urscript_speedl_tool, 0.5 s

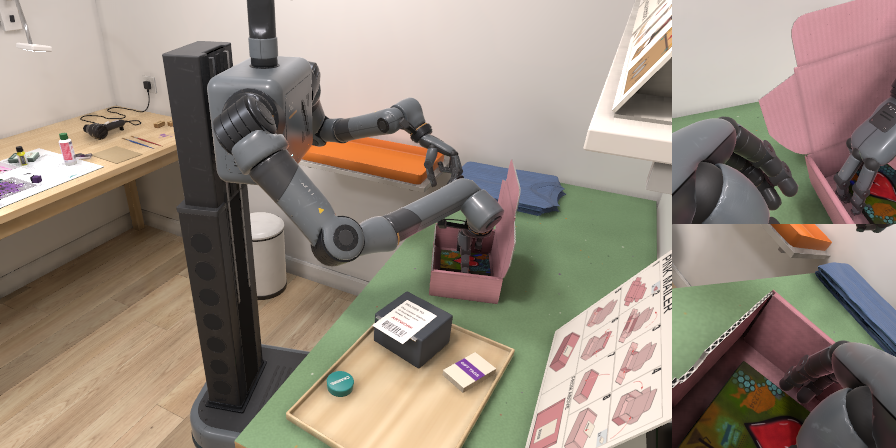R 340 714 1106, 1 100 1, 20 -1 98, 95, tips 17 -9 123, 29 102 124, 6 103 125, -14 43 57. L 297 571 1274, -1 91 -42, -97 10 22, 26, tips 17 -25 124, 25 -68 125, 6 -68 125, -13 -40 67. Base. Camera 741, 0 49 87, 100 -1 0

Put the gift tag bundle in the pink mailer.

speedl(in_tool([0.002, -0.086, -0.164, 0.02, -0.04, 0.16]), a=5) # right
rq_move(0) # right
set_thumb([0.000, 0.000, 0.000]) # right
set_index([0.000, 0.005, -0.002]) # right
set_middle([0.000, -0.003, -0.002]) # right
set_ring([0.000, -0.002, 0.011]) # right
speedl(in_tool([0.000, 0.000, 0.000, 0.00, 0.00, 0.00]), a=5) # left
rq_move(185) # left
set_thumb([0.000, 0.000, 0.000]) # left
set_index([0.000, 0.000, 0.000]) # left
set_middle([0.000, 0.000, 0.000]) # left
set_ring([0.000, 0.000, 0.000]) # left
set_base([0.000, 0.000, 0.000])
